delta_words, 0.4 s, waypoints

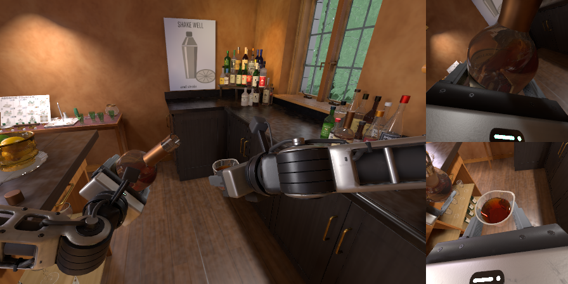R 29 246 361, -42 54 73, 86 0 50, 54. L -205 263 397, -10 8 99, 64 77 0, 92. Base. Head 0 24. Camera 389, 0 41 91, 100 0 0

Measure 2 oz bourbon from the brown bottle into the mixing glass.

R up 1 near 1 tipaway 0 close 5 L left 104 up 3 near 4 tipaway 3 ccw 8 tipright 9 close 11 B500500500
